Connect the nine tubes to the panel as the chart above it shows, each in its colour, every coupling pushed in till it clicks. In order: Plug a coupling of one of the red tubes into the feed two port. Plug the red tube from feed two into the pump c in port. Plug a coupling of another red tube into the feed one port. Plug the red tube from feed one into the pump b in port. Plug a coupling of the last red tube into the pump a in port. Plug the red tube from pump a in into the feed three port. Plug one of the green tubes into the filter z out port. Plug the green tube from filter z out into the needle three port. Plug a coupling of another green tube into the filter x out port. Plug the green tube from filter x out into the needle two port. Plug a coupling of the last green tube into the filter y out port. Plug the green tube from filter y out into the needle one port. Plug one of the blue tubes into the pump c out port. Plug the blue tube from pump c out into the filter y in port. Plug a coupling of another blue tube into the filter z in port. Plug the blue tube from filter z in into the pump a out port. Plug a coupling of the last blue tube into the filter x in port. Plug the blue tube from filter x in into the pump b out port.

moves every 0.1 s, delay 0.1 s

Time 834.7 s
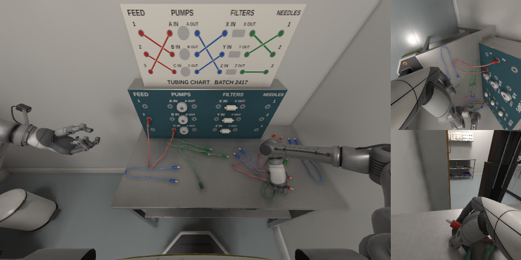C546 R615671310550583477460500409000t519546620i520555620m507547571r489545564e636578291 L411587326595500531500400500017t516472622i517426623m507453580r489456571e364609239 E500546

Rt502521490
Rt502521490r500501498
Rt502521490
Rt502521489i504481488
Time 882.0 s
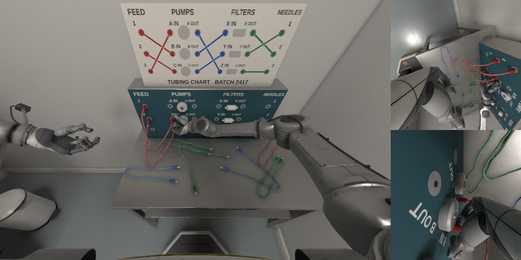C547 R466625389419479555474597498016t516528622i517574624m507546579r489543571e585581325 L411587326595500531500400500017t516472622i517426623m507453580r489456571e364608238 E500546

R501499499t500501500i500499500
R504499496
R508500490
R515502481
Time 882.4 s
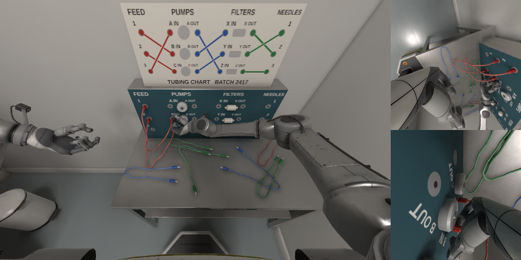C547 R466625389419480555474597498017t516527622i517574624m507547580r489544572e585581325 L411587326595500531500400500017t516472622i517426623m507453580r489456571e364608238 E500546

R523503473499501502500
R534502470495504505500
R546502472492508509500e542507479
R557500480489512513500e550518467
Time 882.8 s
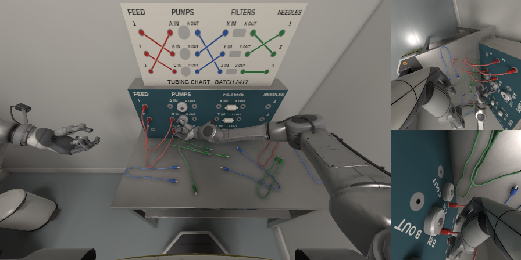C547 R478626378423479560470595494017t516527622i517574624m507547580r489544572e600579320 L412587326595500531500400500017t516472622i517426623m507453580r489456571e364608238 E500546

R564500486486514515500e554529455
R567500491485516516500
R567501494485517517500
R567502496486517517500
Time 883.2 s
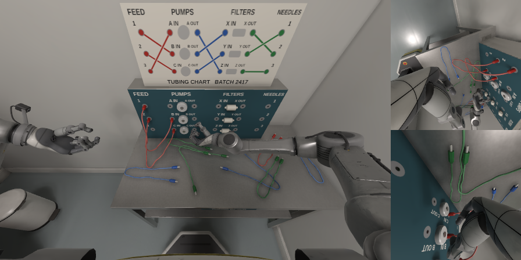C547 R501627374439479576452586485017t516527622i517574624m507547580r489544572e617586307 L411586326595500531500400500017t516472622i517426623m507453580r489456571e364608238 E500546

R568504498486517516500
R568505500486518516500
R567506501485519516500
R568506501485519516500
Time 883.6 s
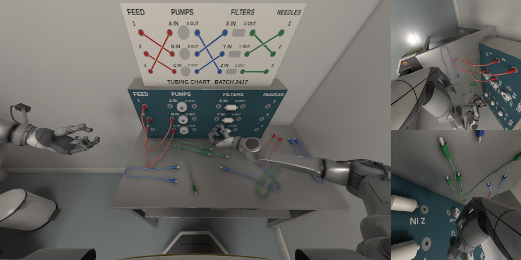C547 R530629375464487592430569482017t516527622i517574624m507547580r489544572e632595285 L411586326595500531500400500017t516472622i517426623m507453580r489456571e364608239 E500546

R567506502486520516500
R567507504486521516500
R567507505486521516500
R567507506486521516500
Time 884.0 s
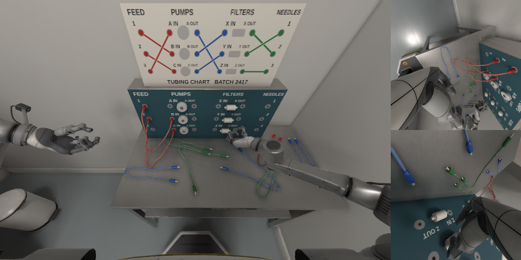C546 R558632376492504600413548491017t516527622i517574624m507547580r489544572e640596268 L411586326595500531500400500017t516472622i517426623m507453580r489456571e364608239 E500546

R566508506486521516500
R566508508486522516500
R566509509486523516500
R566509510486524516500
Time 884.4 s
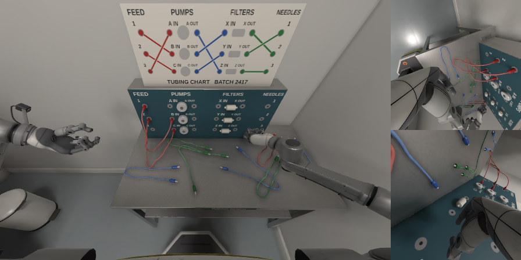C546 R587637379517527595404527510017t516527622i517574624m507547580r489544572e645593259 L411586326595500531500400500017t516472622i517426623m507453580r489456571e364608239 E500546

R566510511487524515500
R565511513488524515500
R565513515488524515500
R562515517489524515500
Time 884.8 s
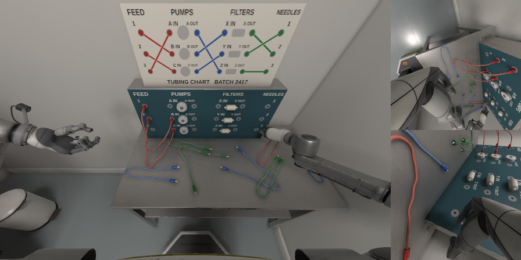C546 R615643384538550578408510539017t516527622i517574624m507547580r489544572e648586259 L411586326595500531500400500017t516472622i517426623m507453580r489456571e364608239 E500546

R558517517490522514500
R545522513492517511500
R530524508495512507500
R515522503497507503500
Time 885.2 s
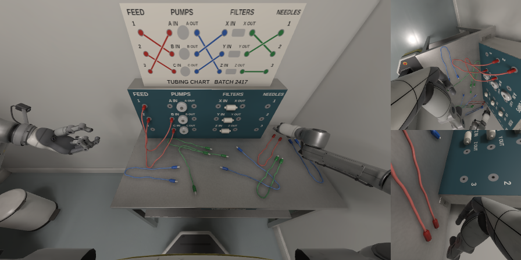C547 R639651390546569556423500563017t516527622i517574624m507547580r489544572e647582267 L411586326595500531500400500017t516472622i517426623m507453580r489456571e363608239 E500546

R504516501
R500508500
hold
R499499499
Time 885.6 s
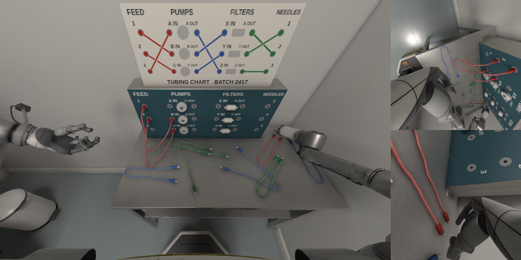C547 R643659391547572551427500568017t516527622i517574624m507547580r489544572e644586270 L411586326595500531500400500017t516472622i517426623m507453580r489456571e363608239 E500546

hold
hold
hold
R499499499
hold
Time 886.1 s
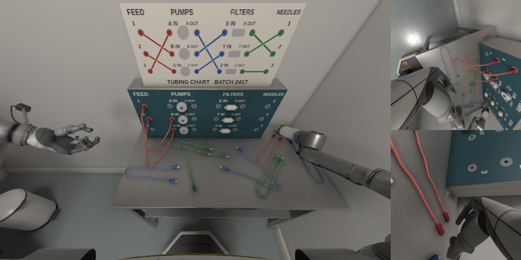C547 R643659391547572551427500568017t516527622i517574624m507547580r489544572e644586270 L411586326595500531500400500017t516472622i517426623m507453580r489456571e363608239 E500546

R499499499
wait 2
R500500499
R501505499501503500500
R502510499501505499500
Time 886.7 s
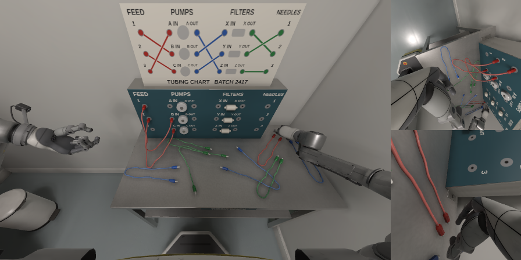C547 R643660391548572551428499569017t516527622i517574624m507547580r489544572e644588269 L411586326595500531500400500017t516472622i517426623m507453580r489456571e364608239 E500546

R503515498501505499500
R503517498501504499500
R503516496
R504512495
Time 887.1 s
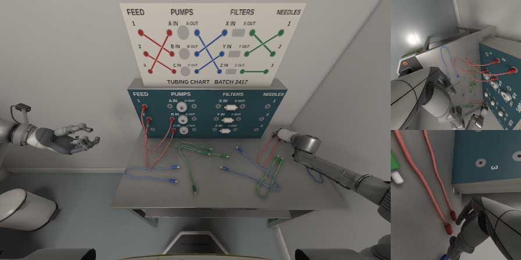C547 R644666390551571549431500573017t516527622i517574624m507547580r489544572e641594269 L411586326595500531500400500017t516472622i517426623m507453580r489456571e363608239 E500546

R505507494
R505507494
R504506495
R502504497
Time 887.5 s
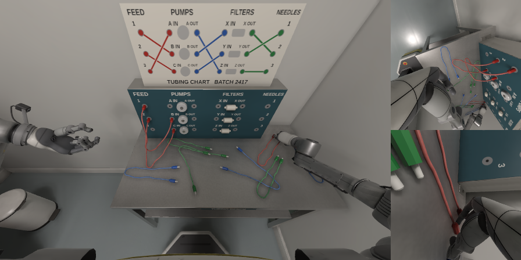C546 R646670388551571549432500573017t516527622i517574624m507547580r489544572e639598267 L411586326595500531500400500017t516472622i517426623m507453580r489456571e363608239 E500546

hold
hold
hold
R497501499t500502500i500498500
R495501499t501505500i501495500
